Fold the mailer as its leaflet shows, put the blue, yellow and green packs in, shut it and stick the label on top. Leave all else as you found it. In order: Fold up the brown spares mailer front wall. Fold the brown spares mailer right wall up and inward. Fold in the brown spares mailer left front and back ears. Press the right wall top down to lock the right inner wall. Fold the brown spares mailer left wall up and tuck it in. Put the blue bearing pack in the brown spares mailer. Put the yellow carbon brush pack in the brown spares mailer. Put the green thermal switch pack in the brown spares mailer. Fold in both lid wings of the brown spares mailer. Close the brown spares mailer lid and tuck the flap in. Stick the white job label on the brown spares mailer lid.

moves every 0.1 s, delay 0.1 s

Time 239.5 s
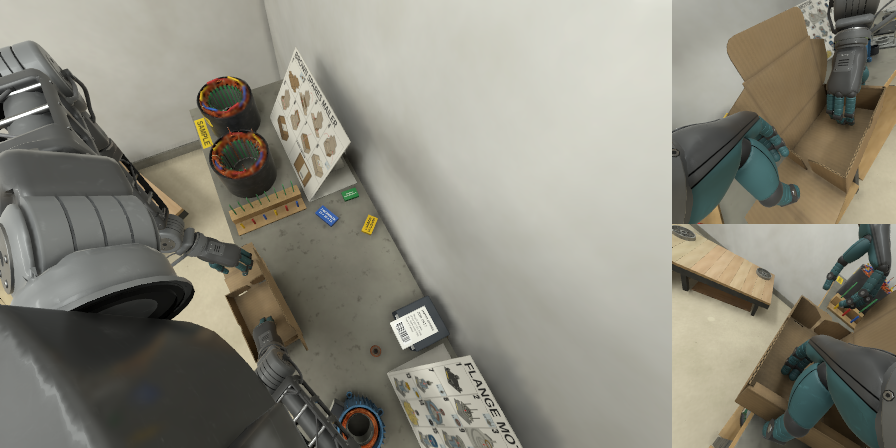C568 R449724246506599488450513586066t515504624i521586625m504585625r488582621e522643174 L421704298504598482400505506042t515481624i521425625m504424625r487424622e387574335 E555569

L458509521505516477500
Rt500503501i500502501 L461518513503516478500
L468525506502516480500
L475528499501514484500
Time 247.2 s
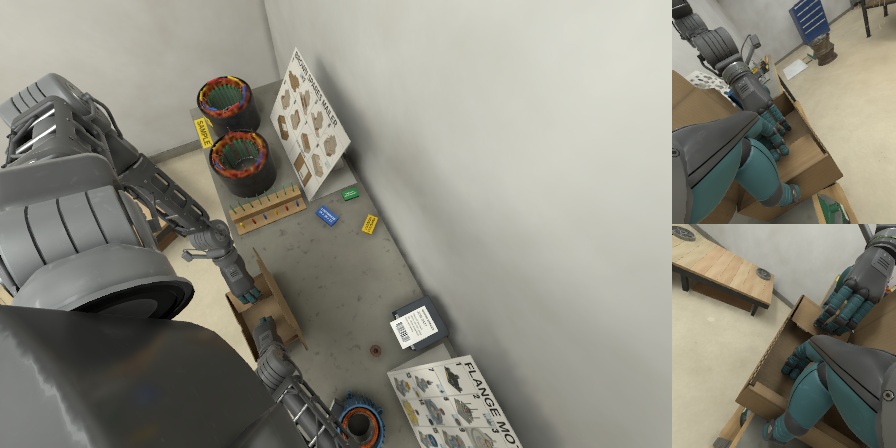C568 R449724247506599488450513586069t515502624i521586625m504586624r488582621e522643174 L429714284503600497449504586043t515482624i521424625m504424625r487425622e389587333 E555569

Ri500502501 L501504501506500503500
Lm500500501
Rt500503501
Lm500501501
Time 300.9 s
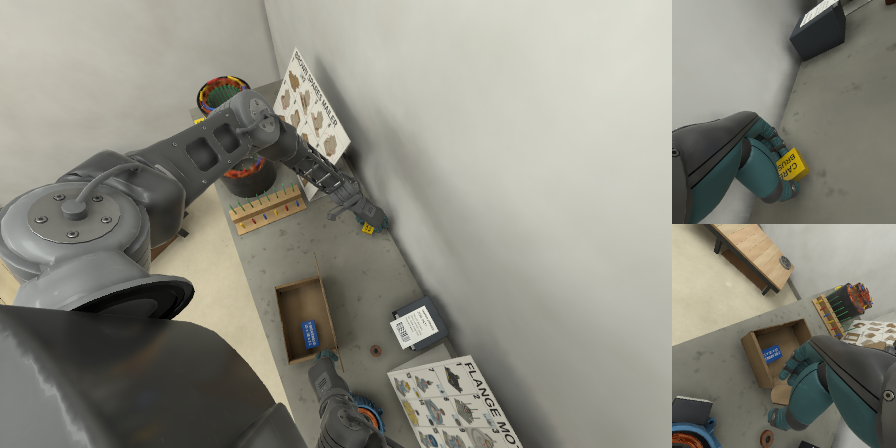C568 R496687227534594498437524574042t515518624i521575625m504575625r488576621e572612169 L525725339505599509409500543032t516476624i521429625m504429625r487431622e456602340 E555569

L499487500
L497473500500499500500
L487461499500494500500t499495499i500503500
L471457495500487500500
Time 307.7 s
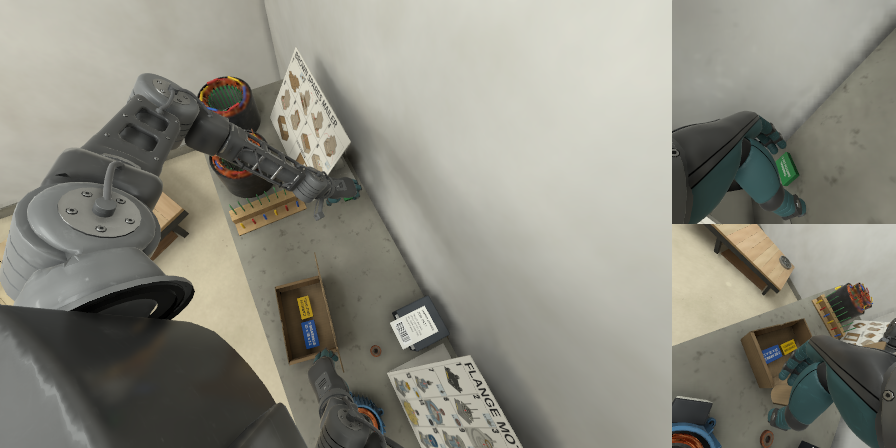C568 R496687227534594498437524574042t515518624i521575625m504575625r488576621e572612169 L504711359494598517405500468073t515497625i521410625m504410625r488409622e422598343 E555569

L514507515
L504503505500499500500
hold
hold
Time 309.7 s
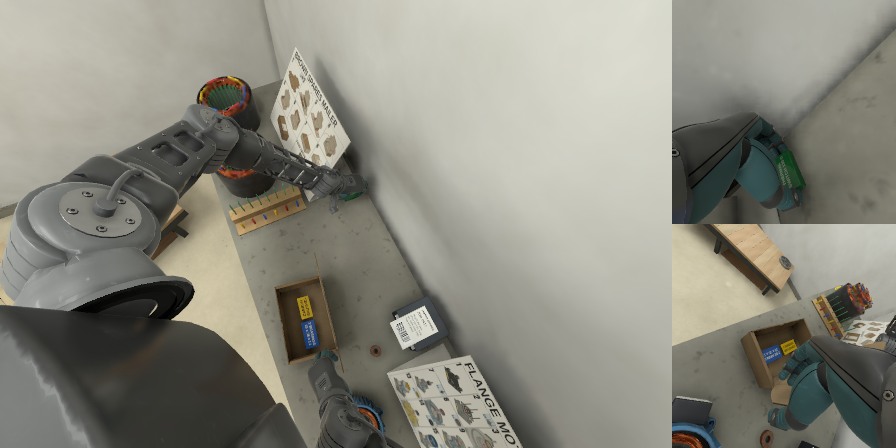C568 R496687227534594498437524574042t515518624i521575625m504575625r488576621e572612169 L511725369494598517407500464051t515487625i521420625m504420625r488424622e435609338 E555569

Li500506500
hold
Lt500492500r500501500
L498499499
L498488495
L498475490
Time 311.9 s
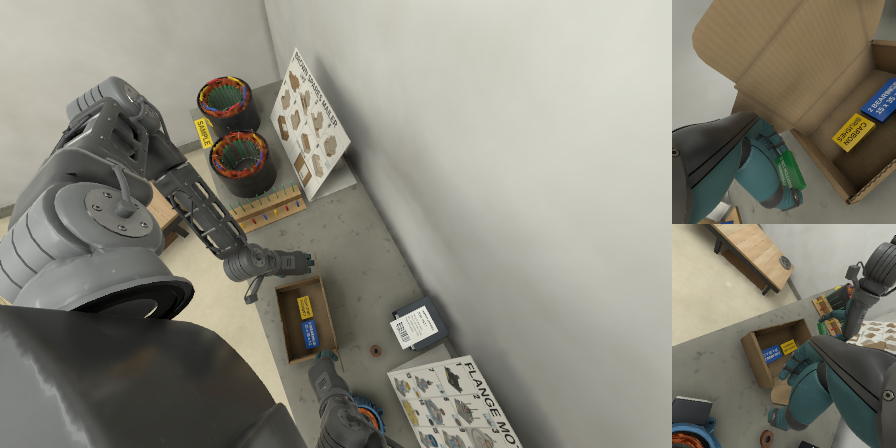C568 R496687227534594498437524574042t515518624i521575625m504575625r488576621e572612169 L466704293485598516402487487051t515487625i521422625m504422625r488426622e404594339 E555569

L516499434501496495500e521552475
L516500435501496495500e523552469
L516503435502496495500e523552461
L515508438502496495500e521548456
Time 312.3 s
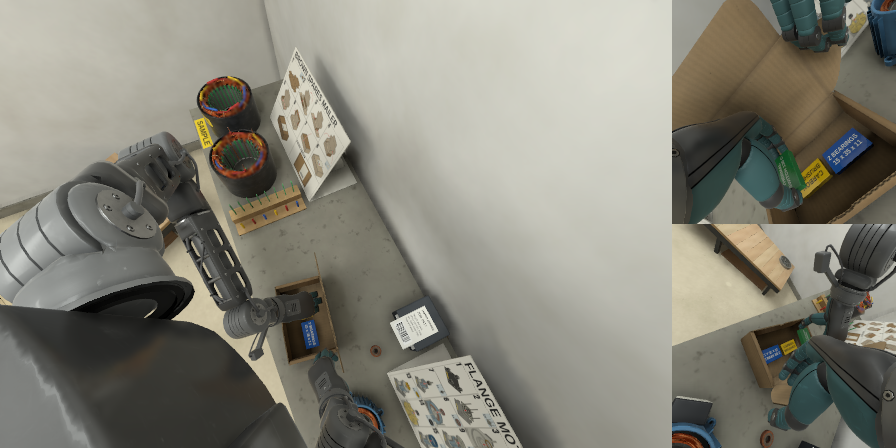C568 R496687227534594498437525574042t515518624i521575625m504575625r488576621e572612169 L472704266491598517402495480051t515487625i521422625m504422625r488426622e412615329 E555569

L514525457501497496500e519536462
L510540480e515523473
L505540496e510513484
L501529500500500500500e506507491
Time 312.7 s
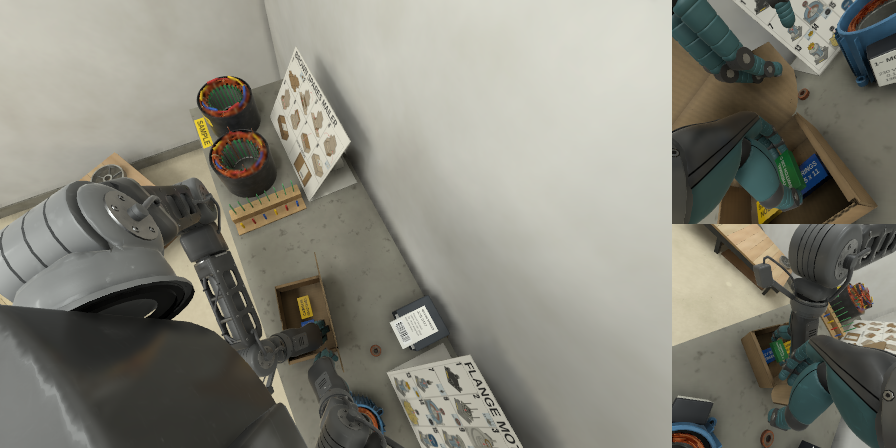C568 R496687227534594498437525574042t515518624i521575625m504575625r488576621e572612169 L477715251495598519403500477051t515487625i521422625m504422625r488426622e420631314 E555569

L500515500
hold
hold
hold
Lt500495500i500502500m500502500
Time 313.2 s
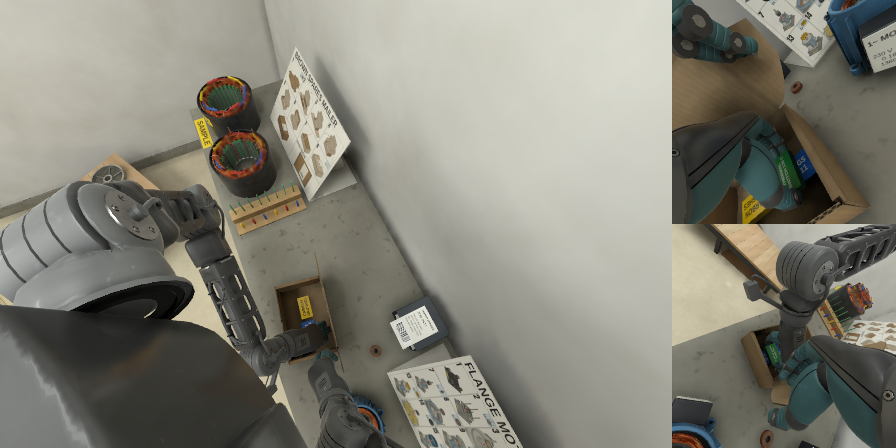C568 R496687227534594498437524574042t515518624i521575625m504575625r488576621e572612169 L477721251495598519403500477051t515487625i521422625m504422625r488426622e421633311 E555569

Lt500499500i500501500m500501500
Lt500502500i500498500m500498500r500498500
Lt500504500i500496500m500496500r500495500
Lt500506500i500492500m500492500r500487500
Lt500504500i500494500m500494500
hold
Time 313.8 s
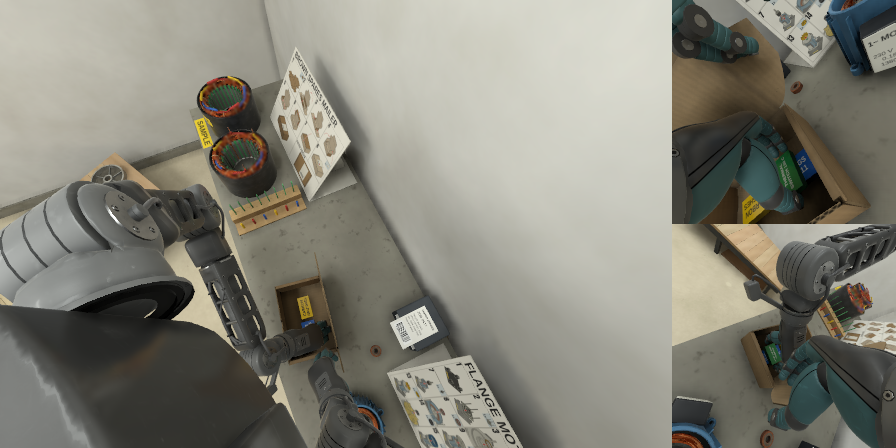C568 R496687227534594498437524574042t515518624i521575625m504575625r488576621e572612169 L477721251495598519403500477062t515493625i521415626m504416625r488417622e421633311 E555569

Lt500500499
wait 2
L500496500m501499500
L500488500
L498482499
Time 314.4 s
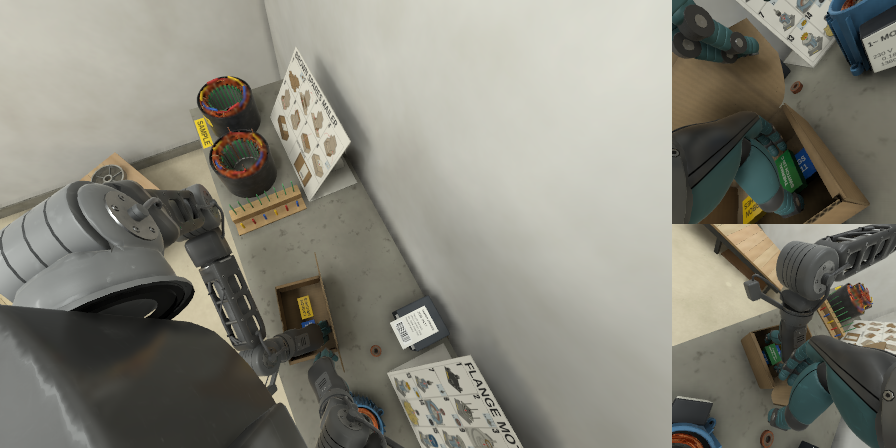C568 R496687227534594498437524574042t515518624i521575625m504575625r488576621e572612169 L477720251495598519403500477064t515493624i521414625m504414625r488413622e421633311 E555569

L495480499m500499500
L494485499
Lm499500500
hold
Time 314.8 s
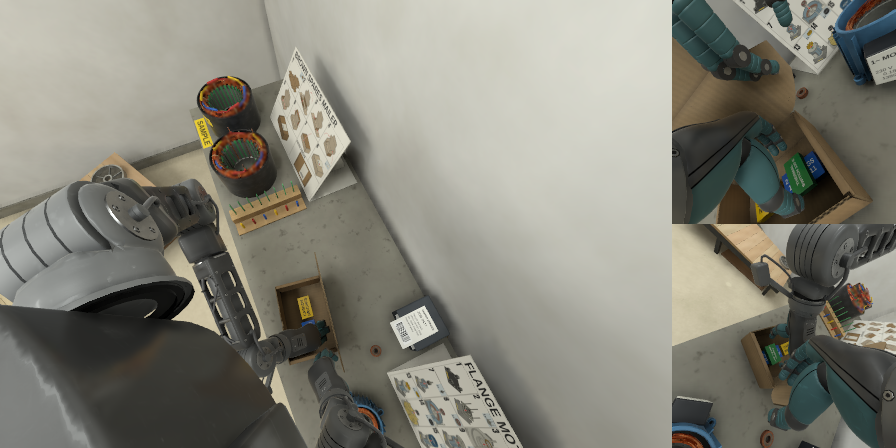C568 R496687227534594498437524574042t515518624i521575625m504575625r488576621e572612169 L476713251495598518403500477065t515493624i521414625m505413625r488413622e419631313 E555569

hold
hold
R500499500 L500499500
R500496500e500496500 L500496500e502496501
R500489500e500488500 L500489500e502489501
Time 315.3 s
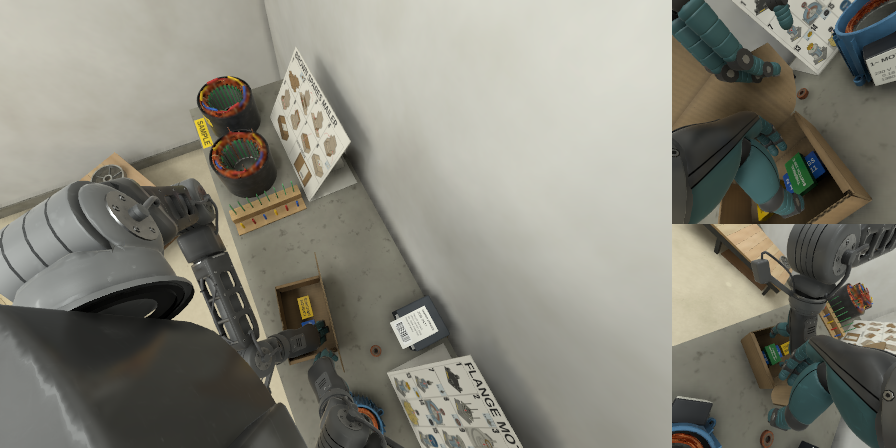C568 R496687227534594498437524574042t515518624i521575625m504575625r488576621e572612169 L476713251495598519403500477065t515493624i521414625m504413625r488413622e419631313 E555569

R500481500e500481500 L500481500e501481501
R500474500e501477500 L500474500e499477501
R500473500e501476500 L500473500e499477501
R500475500e501477500 L500475500e499477501
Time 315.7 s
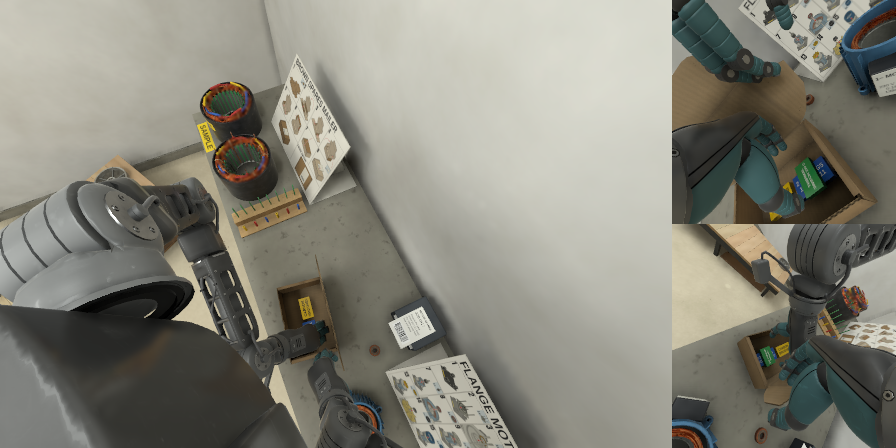C568 R502687227534594499436524573042t515518624i521575625m504575625r488576621e579614170 L481713251495598519403500476065t515493624i521414625m504413625r488413622e424633313 E555569

R500477500e500478500 L500477500e499478500
R500478500e500478500 L500478500e500478500
R500479500e500478500 L500479500e500478500
R500479500e500478500 L500479500e500478500
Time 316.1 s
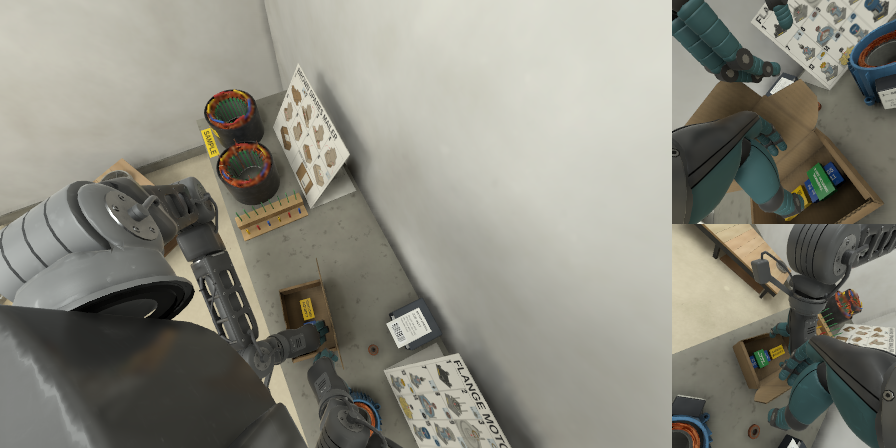C569 R500687226534594498436524573042t515518624i521575625m504575625r488576621e577614169 L479713250495598519403500476065t515493624i521414625m504413625r488413622e422633312 E555569

R500483500e499479500 L500483500e501479499
R500490500e499484500 L500489500e502484498
hold
L500500500
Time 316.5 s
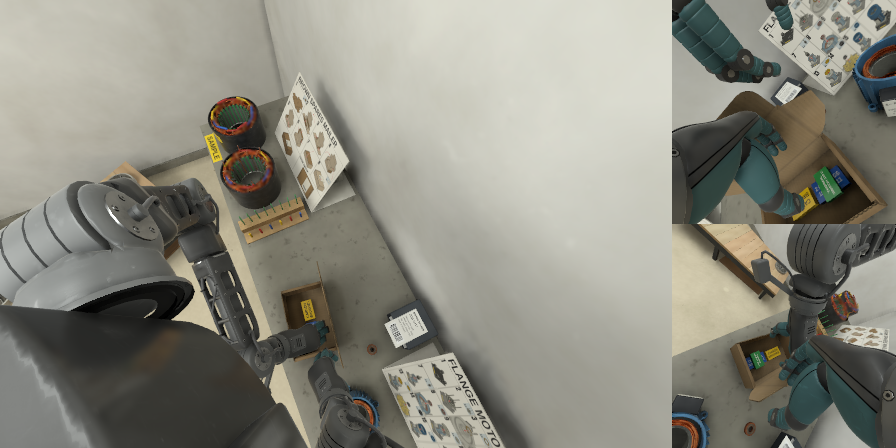C568 R500693228534594498436525573042t515518624i521575625m504575625r488576621e577618170 L480719251495598519403500476065t515493624i521414625m504413625r488413622e423637313 E555569

hold
hold
hold
R499502500 L494501515499510502500t500493500i500511500m500511500r500511500
R499506499 L487503530498520504500
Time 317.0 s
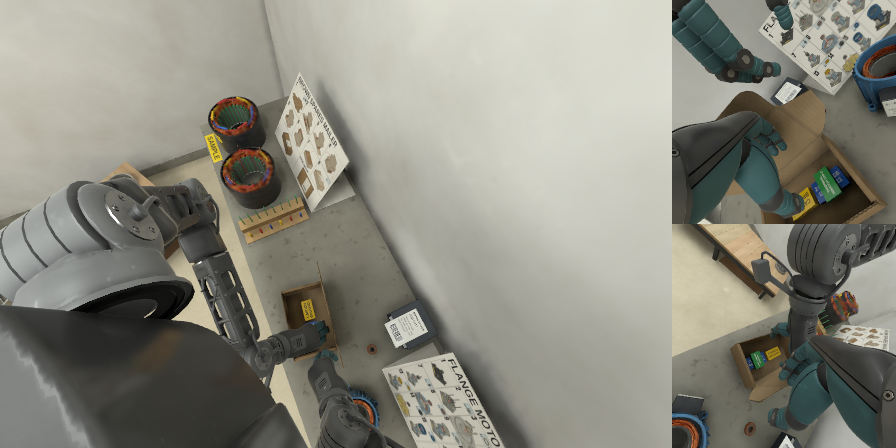C568 R500693228534594498436524573042t515518624i521575625m504575625r488576621e577618170 L480719251495598519403500476065t515493624i521414625m504413625r488413622e423637313 E555569

R498509501500501500500 L481504544497527506500i500504500m500505500r500505500
R498511499 L480505545496529507500t500495501i500503500m500503500r500503500
R498513499500501500500 L480505547497531507500e492451541
R497515499500501500500 L480505548497531507500t500496500e495453534
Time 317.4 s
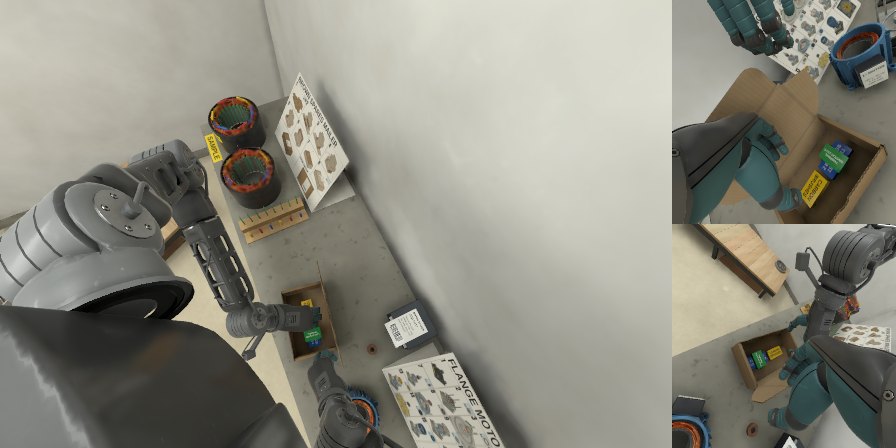C568 R500697228534594498437525574042t515518624i521575625m504575625r488576621e575620170 L473721266494598517401492510049t515486624i521422626m504422625r488422622e419622330 E555569

R497516499500502500500 L483503545497531507500t500495499i500504499m500502499
R496515498 L487502541498531506500t500499500i500501500m500501500
R497516498500502500500 L494501533500532503500t499500500i500499500
R498516498 L500499527502532500500t500501500
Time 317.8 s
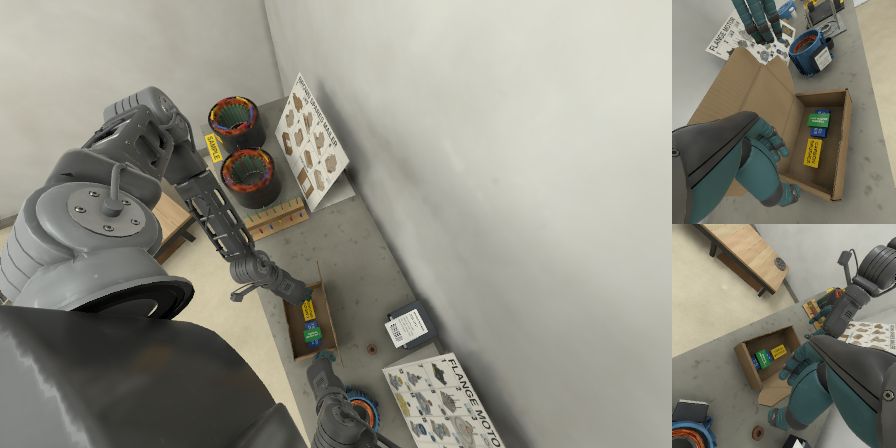C568 R498703227534594497438524575042t515518624i521575625m504575625r488576621e573623169 L466722284492598517416484552040t515481624i521426625m504425625r488424622e418604341 E555569

R498516499 L504497521503532498500e523482513
R498515499500501501500 L507496518504531497500e528483512
R497513499 L508496514504526497500e530485511
R498510499500501500500 L507497512503521498500e530487509
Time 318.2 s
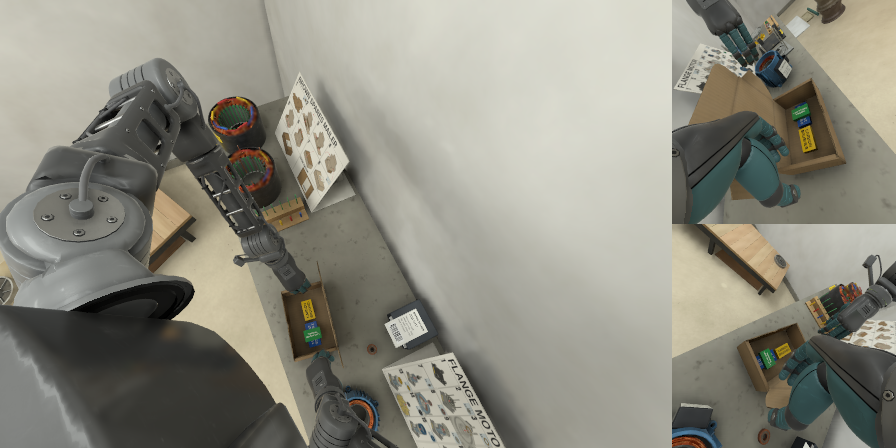C568 R497710227534594496440524576042t515518624i521575625m504575625r488576621e570626169 L468721294503598522446483583042t515482624i521425625m504425625r488424622e426596347 E555569

R498508499 L505498510503519499500e524490506
R499507499500501500500 L505498509502518499500e515491504
R499507499 L504498508502516498500e507494502
R499506500500501500500 L504498508502514498500e504495502
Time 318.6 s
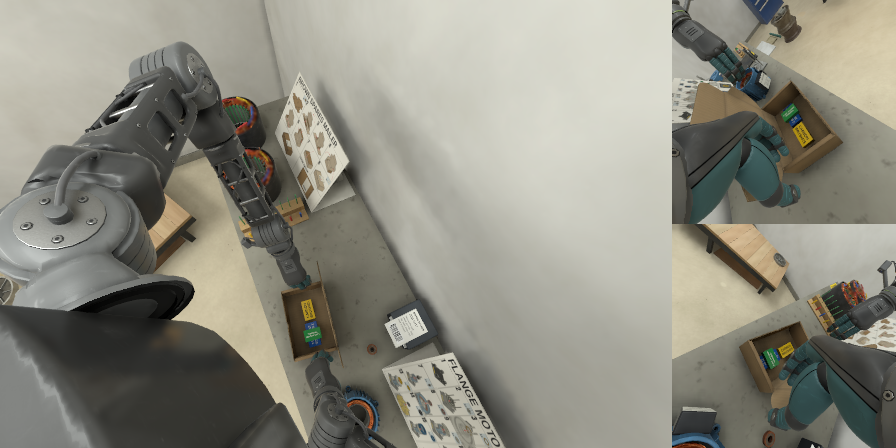C568 R497713226533594496441524577042t515518624i521575625m504575625r488576621e568627168 L471720298512596524471481594042t515482624i521425625m504425625r488424622e435592350 E555569

R499504500 L503498508502514499500e503497501
R499504499 L504498508502514499500e503497501
R499505499 L505497508502516498500e503496501
R499506499500501500500 L505497509502518498500e504496501
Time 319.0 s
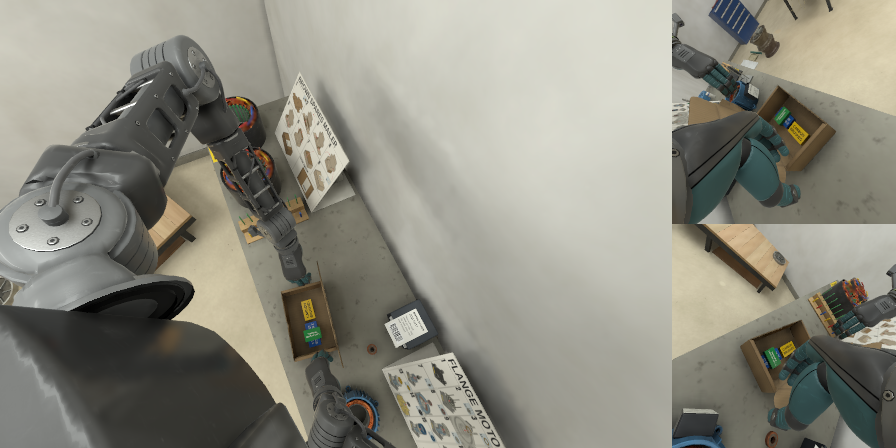C568 R496715226533594496441524577042t515518624i521575625m504575625r488576621e567628168 L473719302519595523490479597042t515482624i521425625m504425625r488424622e437590350 E555569

R500505500 L506497509502519498500e504496501
L504498506501513498500e503497501
L502499503
hold
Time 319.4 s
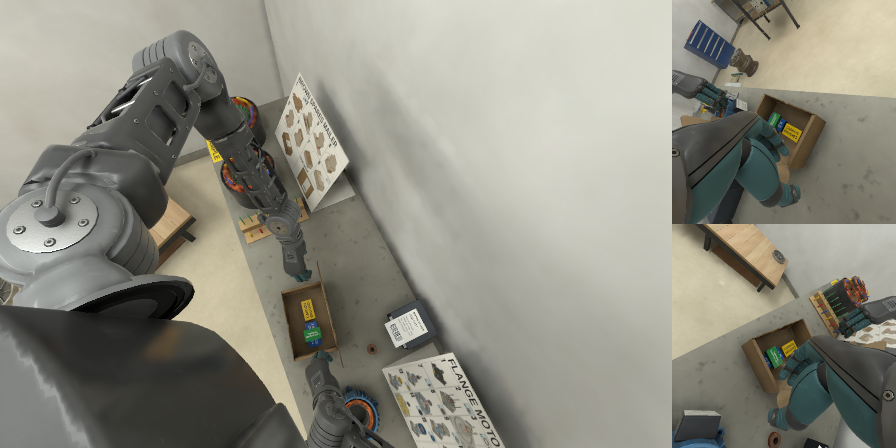C568 R496718226533594496442524578042t515518624i521575625m504575625r488576621e566629168 L475718305527594520512476596042t515482624i521425625m504425625r488424622e438589351 E555569

R500500500
hold
L500500499e490505498
Le479509496
